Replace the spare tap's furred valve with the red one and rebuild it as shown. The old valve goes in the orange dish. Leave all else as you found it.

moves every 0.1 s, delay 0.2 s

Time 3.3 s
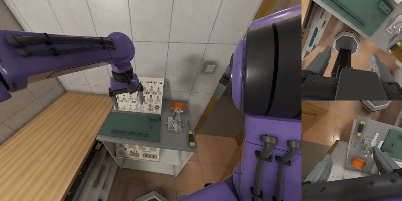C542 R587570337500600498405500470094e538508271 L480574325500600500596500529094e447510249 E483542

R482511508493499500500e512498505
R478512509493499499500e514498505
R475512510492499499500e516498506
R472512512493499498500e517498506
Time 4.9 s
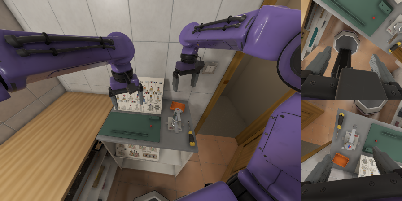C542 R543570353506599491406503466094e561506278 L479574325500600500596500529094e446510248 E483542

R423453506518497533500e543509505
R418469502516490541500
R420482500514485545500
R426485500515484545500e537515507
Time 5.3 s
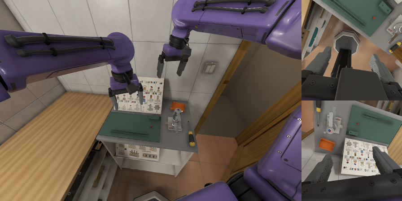C542 R517553356478597513408484465094e575509280 L479574325500600500596500529094e447510249 E483542

R433481500517486544500e536517507
R441472500519489543500e535518506
R450464499521493542500e535520506
R461457500523498540500e534521506
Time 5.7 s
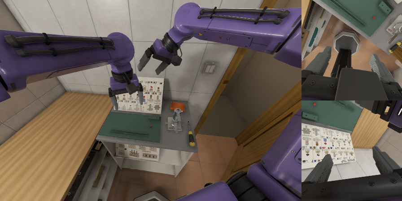C542 R497548356439577519427455448094e583512281 L479574325500600500596500529094e446510248 E483542

R473453502524502539500e534522505
R485450503524507536500e533524504
R497450505523511534500e532525504
R509451505522516531500
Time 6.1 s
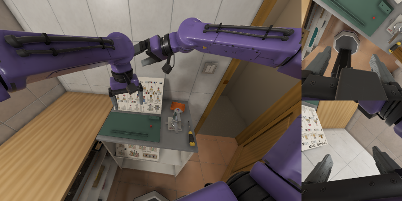C542 R484535356413538531452443433094e594518283 L479574325500600500596500529094e446510248 E483542

R520453506520520529500
R529456505517524527500e527526501
R535458505513526525500e522523501
R538461506507528524500e514516500
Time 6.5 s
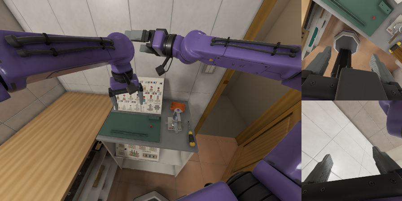C542 R487519357413499550459444427094e603525284 L479574325500600500596500529094e446510248 E483542

R537464508499529523500e505505499
R536468509491529525500e496494497
R536475512483529528500e489486497
R539488516475529532500e485482497
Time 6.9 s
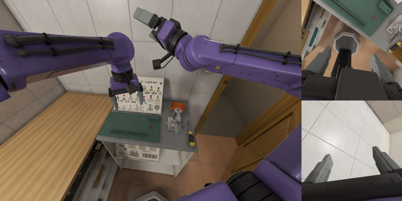C542 R498505359435473571455438436094e608531283 L479574325500600500596500529094e446510248 E483542

R543504519468529535500e483481497
R546520519463530537500e482482498
R545534514460530537500e482483498
R540545504459530536500e481484498
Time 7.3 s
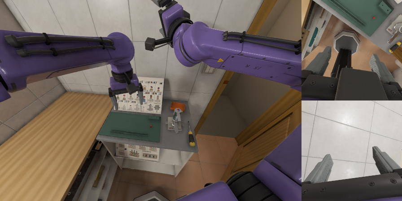C542 R511500364469479593467411468094e606527283 L479574325500600500596500529094e447510249 E483542

R533551492459529534500e482485498
R526554480459528532500e482486498
R519554470459528530500e483487499
R514553462459527529500
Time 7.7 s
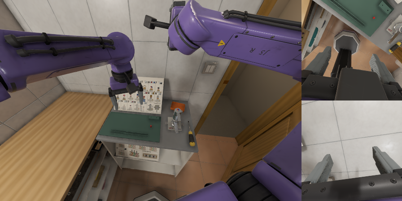C542 R524512365501515599503401515094e600522282 L479574325500600500596500529094e446510248 E483542

R509551456460528529500
R505546452461529529500
R502541449462531529500
R499533447463531528500
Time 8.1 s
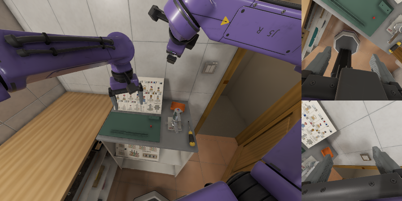C542 R529530352516562577548427549094e596518282 L479574325500600500596500529094e446510248 E483542

R497526447464532527500
R495518449466531524500
R494512452468529521500
R494506457471526517500
